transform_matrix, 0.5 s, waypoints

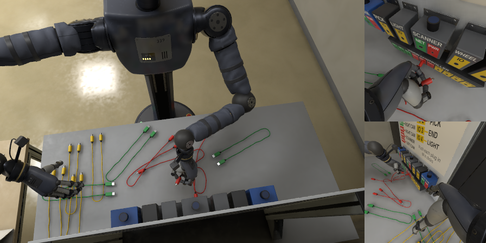R 493 -350 296, -28 37 -88, 79 61 0, 96, tips 15 -12 123, 21 106 124, 4 106 125, -13 107 122, -28 104 102. L 538 21 131, 15 -54 -83, -62 -70 35, 3, tips 17 -34 106, 18 -59 108, 7 -45 63, -10 -43 56, -22 -42 51. Base. Camera 709 6 1108, -40 7 -91, 15 99 1
right matrix: -0.541 0.791 -0.285 0.493 0.699 0.611 0.372 -0.350 0.468 0.002 -0.884 0.296; gripper: 0.096; thumb: 0.015 -0.012 0.123; index: 0.021 0.106 0.124; middle: 0.004 0.106 0.125; ring: -0.013 0.107 0.122; little: -0.028 0.104 0.102
left matrix: 0.773 -0.617 0.147 0.538 -0.458 -0.703 -0.545 0.021 0.439 0.354 -0.826 0.131; gripper: 0.003; thumb: 0.017 -0.034 0.106; index: 0.018 -0.059 0.108; middle: 0.007 -0.045 0.063; ring: -0.010 -0.043 0.056; little: -0.022 -0.042 0.051
base: 0.000 0.000 0.000

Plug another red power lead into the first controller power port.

right matrix: -0.541 0.791 -0.285 0.493 0.699 0.611 0.371 -0.350 0.468 0.002 -0.884 0.296
left matrix: 0.901 -0.277 0.335 0.560 -0.040 -0.820 -0.571 0.091 0.433 0.501 -0.750 0.103; gripper: 0.000; thumb: 0.019 -0.044 0.101; index: 0.021 -0.047 0.102; middle: 0.007 -0.044 0.063; ring: -0.010 -0.043 0.055; little: -0.022 -0.042 0.050
